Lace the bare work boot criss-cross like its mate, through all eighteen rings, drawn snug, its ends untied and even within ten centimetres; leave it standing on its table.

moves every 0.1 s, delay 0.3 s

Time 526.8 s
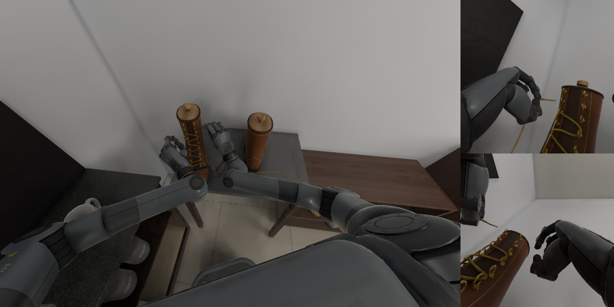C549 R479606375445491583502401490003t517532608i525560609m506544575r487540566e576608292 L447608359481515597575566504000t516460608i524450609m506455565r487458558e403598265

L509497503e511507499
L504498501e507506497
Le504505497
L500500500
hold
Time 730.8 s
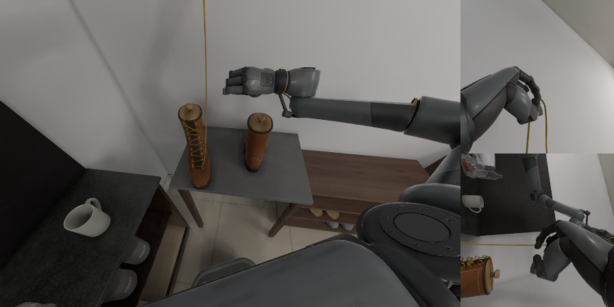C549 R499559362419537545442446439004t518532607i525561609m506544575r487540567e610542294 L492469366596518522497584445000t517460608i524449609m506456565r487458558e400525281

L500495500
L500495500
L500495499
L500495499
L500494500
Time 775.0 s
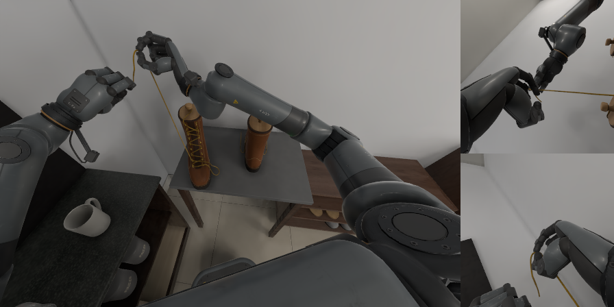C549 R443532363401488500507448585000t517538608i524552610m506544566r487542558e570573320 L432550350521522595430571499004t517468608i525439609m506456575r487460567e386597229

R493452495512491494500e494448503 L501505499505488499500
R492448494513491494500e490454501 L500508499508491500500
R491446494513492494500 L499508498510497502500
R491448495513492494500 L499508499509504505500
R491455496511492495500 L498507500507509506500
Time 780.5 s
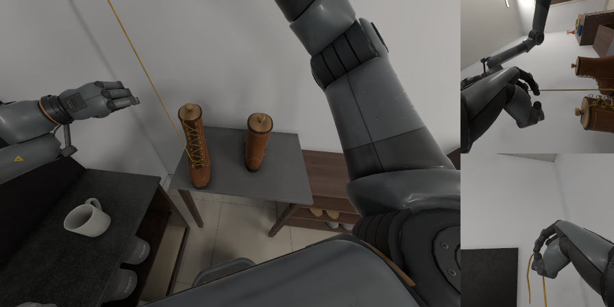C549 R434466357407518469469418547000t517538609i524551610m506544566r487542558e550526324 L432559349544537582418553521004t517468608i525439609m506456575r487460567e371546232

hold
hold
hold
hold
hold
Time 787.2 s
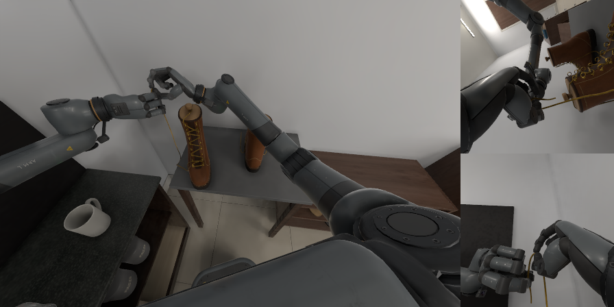C549 R438560369407516468470417547000t517538609i524551610m506544566r487542558e551592314 L440571365538524589407515535003t517468608i525440609m506456575r487460567e374556249

Lt500497500i500505500
Lt500497500i500505500
Lt500495499i500505499
Li500506498
Lt500498498i500502498
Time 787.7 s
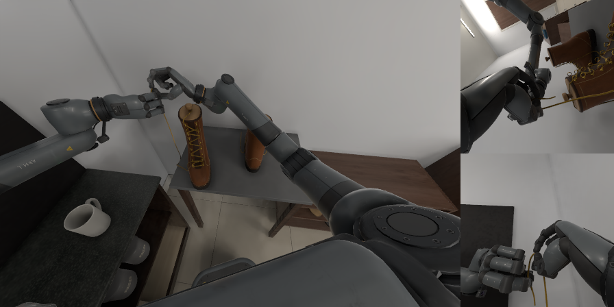C549 R438560369407516468470417547000t517538609i524551610m506544566r487542558e551592314 L440571365538524589407515535000t517462608i524447609m506456575r487460567e374556249

Lt501496497i500504497m500500498r500500498
Lt501495497i500505497m500500497r500500497
hold
Lm500500497r500500497
L501500499m500500497r500500497
L502499499m500500497
L503498498m500500497r500500497
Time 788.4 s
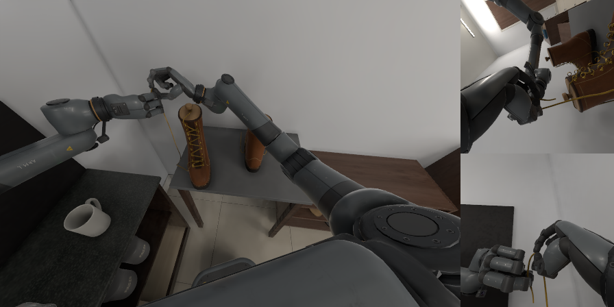C549 R438560369407516468470417547000t517538609i524551610m506544566r487542558e551592314 L440571365538524589407515535000t517461608i524450609m506456572r487460564e374556249

L505497497m500500497
L505497497m500500497r500499498
L503498498r500499498
L502499499m500499498
Lr500499499
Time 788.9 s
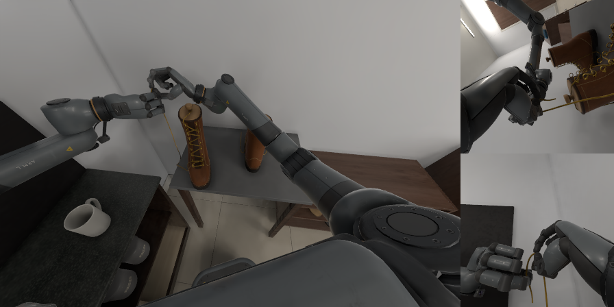C549 R438560369407516468470417547000t517538609i524551610m506544566r487542558e551592314 L442570364538524589407515535000t517461608i524450609m506456567r487460560e374556248

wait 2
Rt501505497i500496497
Rt500501498i500501498m500500504r500499504
Rt500496499i500507499m500500506r500498507
Rt500495499i501508499m500500506r500498507
Rt501494500i501508500m500500506r500500505
Rt500497500i500504500
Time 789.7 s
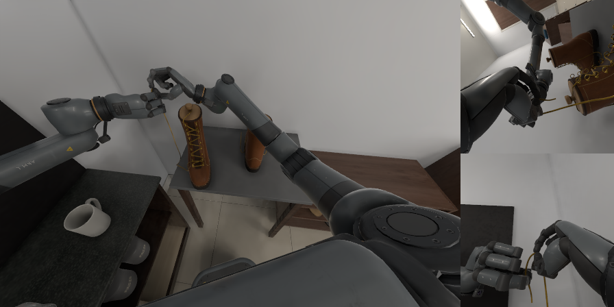C549 R438560369407516468470417547000t517538608i524552609m506544566r487542559e551592314 L443570364538524589407515535000t517461608i524450609m506455565r487458558e374555248

hold
hold
hold
hold
R501500500501500499500
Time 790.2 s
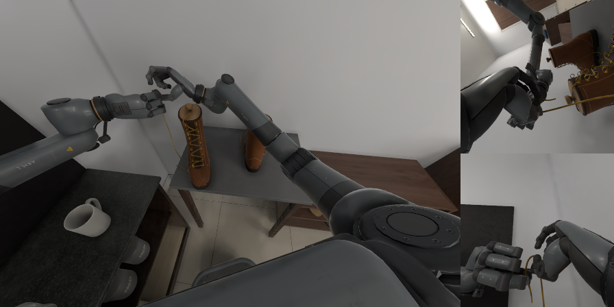C549 R438560369407516468470417547004t517532607i525561609m506544575r487540566e551592314 L443570364538524589407515535000t517461608i524450609m506455565r487458558e374555248

R504500501501500497500
R508500503502500494500 L500501500
R514500505504500490500 L500502499500499499500
R517501505504500487500 L499505498500498496500
R516501505503501487500e526476509 L497510496500497492500
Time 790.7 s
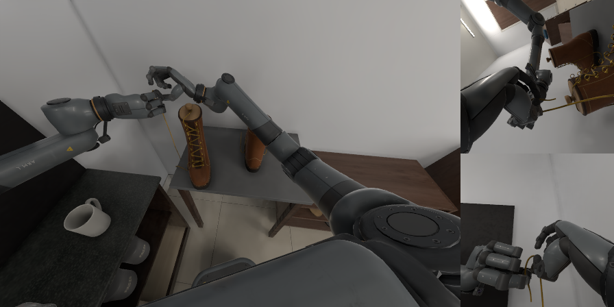C549 R439560369407519468468417546004t517532607i525561609m506544575r487541566e552591314 L443570364538524589407515535000t517461608i524450609m506455565r487458558e374555248

R513500503501503490500 L496516494501495488500
R508501500499504493500 L495520492501492485500
R505502498497505496500 L495522491502491484500
R505502497496506497500 L495522491502491484500
R506503496495506498500 L495521492502490483500
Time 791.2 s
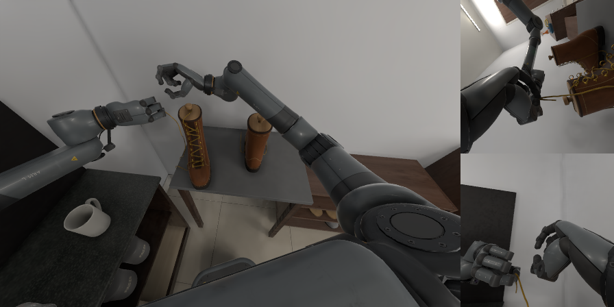C549 R447562372412538471452423543004t517532607i525561609m506544575r487541566e564581318 L441574362536520591408525530000t517461608i524450609m506455565r487458558e374563245

R507503494495506499500 L496520493502490483500
R508504493496506499500 L497519493503490484500
R509505493496505499500 L496518493503490484500e526543480
R510506493495505499500 L496518493503490484500e528539481
R510506492494505499500 L497518494503490484500e532537483
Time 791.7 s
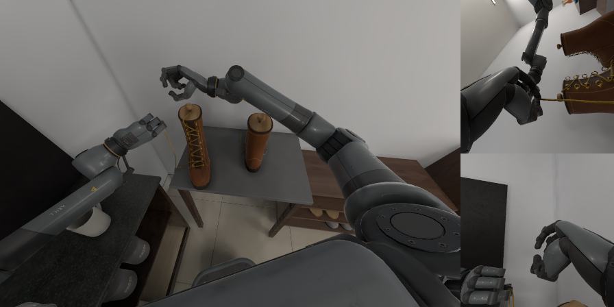C549 R450563370412541477454430554004t517532607i525561609m506544575r487541566e574576318 L438585358524508597416552516000t517461608i524450609m506455565r487458558e380587233

R511506490495506500500 L497517494503490484500e536535484
R513507490495506500500 L498517493502491484500e538532485
R514508489494505500500 L500518493501491484500e539528486
R514509489494505500500 L501518494500491483500
R515509489495506500500 L501518494500491483500
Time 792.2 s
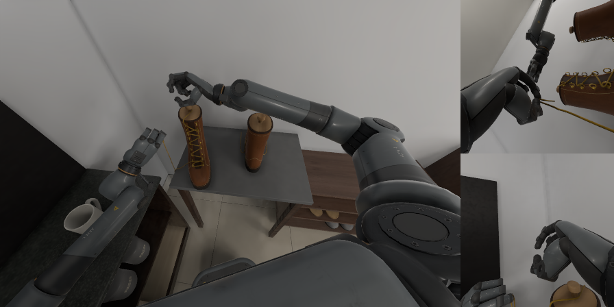C549 R456567366410540483459436565004t517532607i525561609m506544575r487541566e586565315 L435595355507499600434575505000t517461608i524450609m506455565r487458558e396608222

R516510488494506501500 L502518495500491483500
R517511487494506501500 L502518495499492483500
R518511487494506501500 L503518494499493483500
R518511486494505501500 L502518494498493483500
R519512485494505501500 L502517495498493483500e532506493
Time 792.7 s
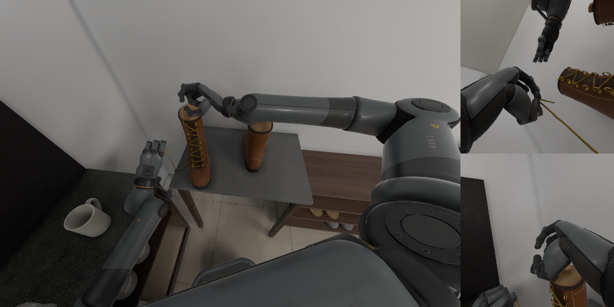C549 R464571360408538489468443576004t517532607i525561609m506544575r487541566e595552311 L435605352490499599461592497000t517461608i524450609m506455565r487458558e417621216

R519514486494506502500 L502517495497494482500e522504494
R517515488493506502500 L502517495497495482500e514502495
R514519493493506502500 L502516495496495482500e510500495
R511523498494506502500 L502516496495496482500e508500495
R508528502494506503500 L503513497495497483500e508500495
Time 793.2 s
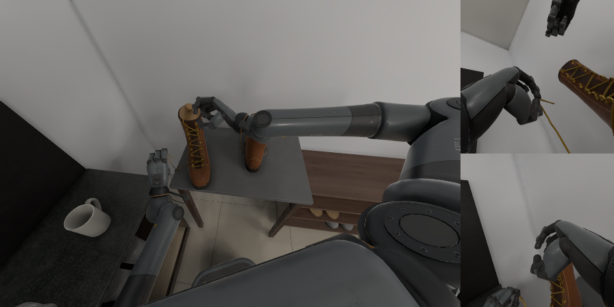C549 R474578353406534496479452585004t517532607i525561609m506544575r487541566e602548304 L435615349479508597494599490000t517461608i524450609m506455565r487458558e433624211

R505531505493507503500 L506511498494497483500e509500495
R504533508493507503500 L508507500492497483500e510500496
R504534508493507503500 L511503502491498483500e510500498
R504535509493508503500 L513499503491499484500e509501500
R504535509494508503500 L514496504490500484500e504501504
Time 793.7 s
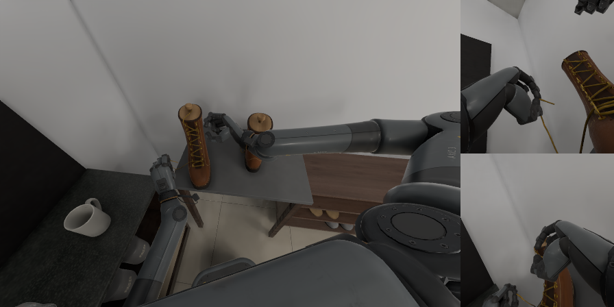C549 R480591352405529504492462592004t517532607i525561609m506544575r487541566e604554302 L437623346477525594528594482000t517461608i524450609m506455565r487458558e438625209

R503535508494507503500 L515495505489500484500e495501508
R502533508495506503500 L515495505488500485500e486501514
R501530507497504502500 L515496505487500486500e480501519
R499527505498503501500 L514496505487501487500e477500524
R498524504 L515497506487502489500e478498527
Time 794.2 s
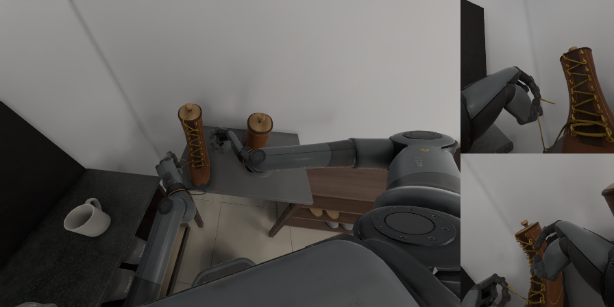C549 R482610357404525514507474596004t517532607i525561609m506544575r487541566e601567303 L444624348486547587555577467000t517461608i524450609m506455565r487458558e440625211

R498523503 L517498508487504492500e481497529
R498521503 L517499509488505495500e487497528
R498519503 L517500509490506498500
R498514502 L513500507493506500500
R499509501 L508500505496504500500
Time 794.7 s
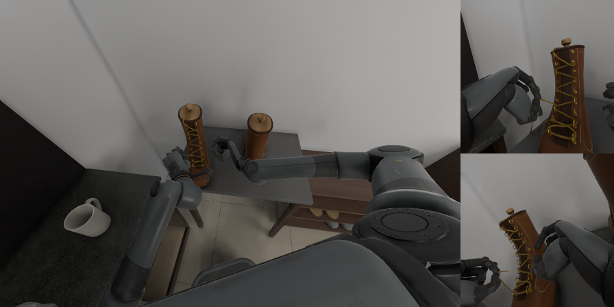C549 R482625360404523517512477597004t517532607i525561609m506544575r487541566e597578303 L453623351500569573568553450000t517460608i524450609m506455565r487458558e430625224

L504500502498502500500
R500501500
hold
hold
hold
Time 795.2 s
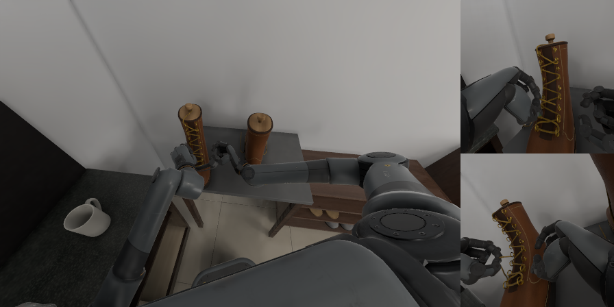C549 R481631361404523517512477597004t517532607i525561609m506544575r487541566e594582302 L459623354506577564564546439000t517460608i524450609m506455565r487458558e429624231

hold
hold
hold
hold
hold
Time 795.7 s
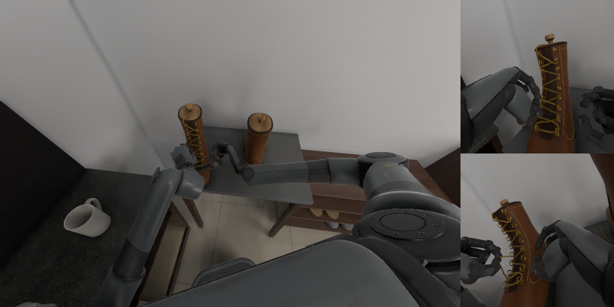C549 R481632361404523517512477597004t517532607i525561609m506544575r487541566e594582303 L459623354506577564564546439000t517460608i524450609m506455565r487458558e428624232

L499500501497499500500
L497501503495497501500
L496502504492495503500
L496503505490495504500
L497504506492496503500
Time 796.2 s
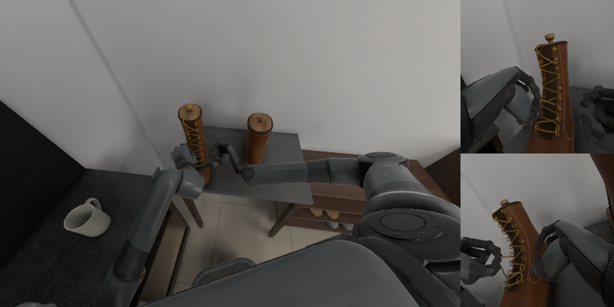C549 R481632361404523517512477597004t517532607i525561609m506544575r487541566e594582303 L459623354506578563565545438000t517460608i524450609m506455565r487458558e429624232

L498506505494497502500
L500506504
L500505503
L501503502
hold
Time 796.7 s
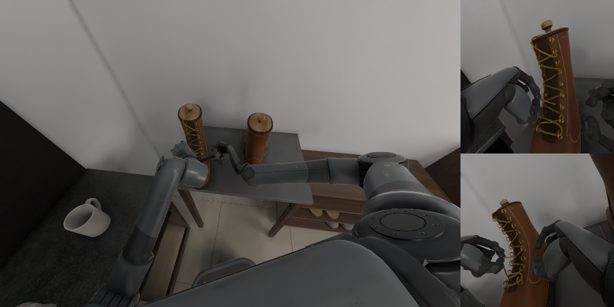C549 R481632361404523517512477597004t517532607i525561609m506544575r487541566e594582302 L457626356497586551567539438000t517460608i524450609m506455565r487458558e433623240

hold
hold
hold
hold
L499499500498499502500
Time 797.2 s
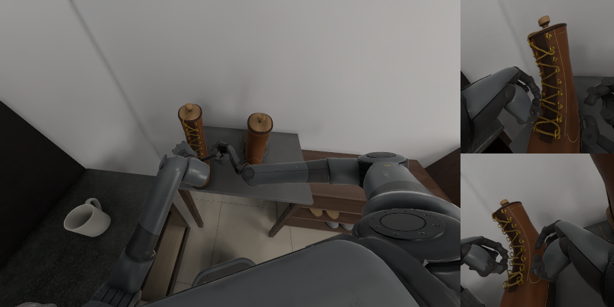C549 R481632361404523517512477597004t517532607i525561609m506544575r487541566e594582303 L457627357497586551568539438000t517460608i524450609m506455565r487458558e433623240

L499498499496497503500
L499496499493495506500
L499496500490494508500
L499497501491494507500
L500499501493495505500
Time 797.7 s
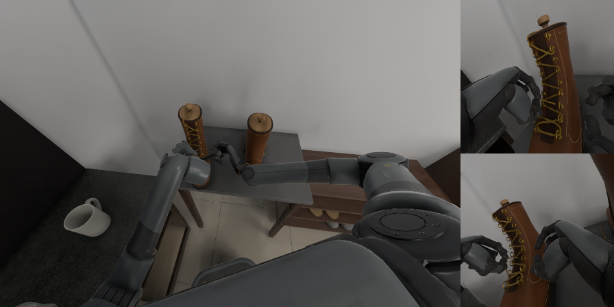C549 R481632361404523517512477597004t517532607i525561609m506544575r487541566e594582303 L457627357494587548568539438000t517460608i524450609m506455565r487458558e434623242

L500501502
L500502502499499501500
L500502501
hold
hold
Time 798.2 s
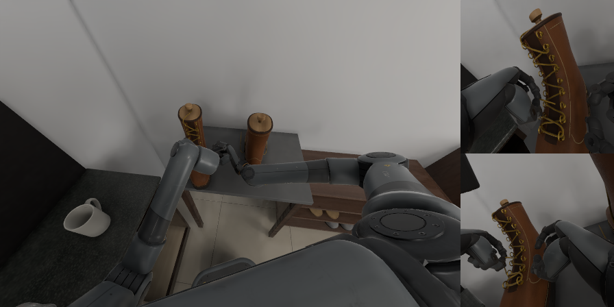C549 R481632361404523517512477597004t517532607i525561609m506544575r487541566e594582302 L456626357481592535569538439000t517460608i524450609m506455565r487458558e438621250

hold
hold
hold
hold
R500499500502500497500 L501500500
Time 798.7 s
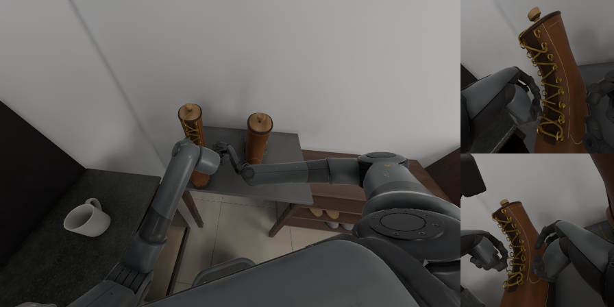C549 R481632361404523517512477597004t517532607i525561609m506544575r487541566e594582303 L456627357480592535569538439000t517460608i524450609m506455565r487458558e438620250

R500499500504500495500 L502500500
R499498500507500492500 L503500500
R499499500510501488500 L504500501
R499498500511501486500 L504501501
R499498499512501486500 L504502501
R498498499512501486500 L504502501
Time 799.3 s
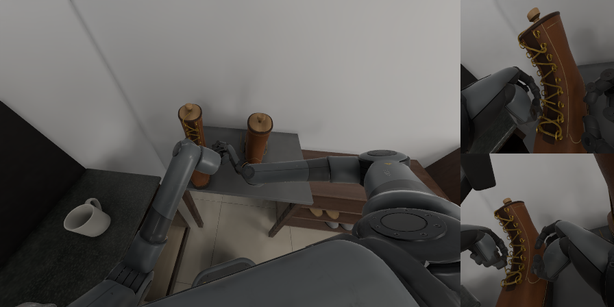C549 R481631361406529519510471595004t517532607i525561609m506544575r487541566e594581303 L457627357480592535569538439000t517460608i524450609m506455565r487458558e438620250

R498498499512501486500 L504502501
R498497499512500486500 L505502501
R498499499512500486500 L505503501
R498499500511501486500 L506503501
R498498500510501488500 L506503502
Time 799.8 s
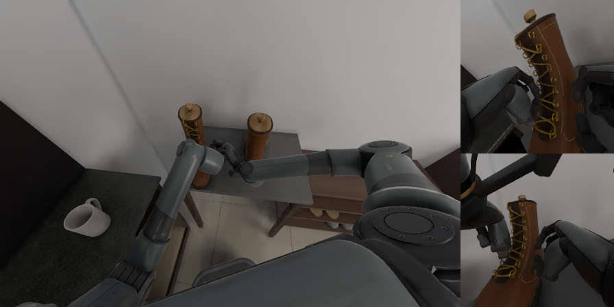C549 R481631361417548529501449586004t517532607i525561609m506544575r487541566e593576307 L459628358480592535569538439000t517460608i524450609m506455565r487458558e440620251

R499499499507500491500 L506504502
R499499499505500494500 L506504501
L505502500
R500500500 L503501500
hold
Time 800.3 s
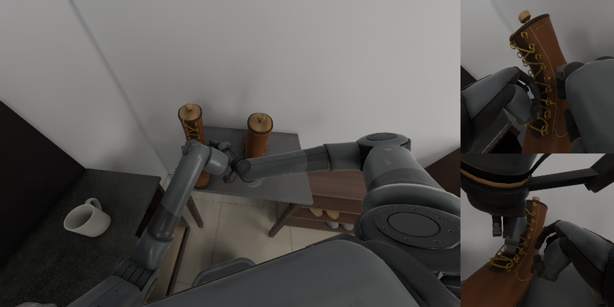C549 R480631361431560540488436576004t517532607i525561609m506544575r487541566e591572309 L462630359480592535569538439000t517460608i524450609m506455565r487458558e442620252

hold
L500500500
hold
hold
hold
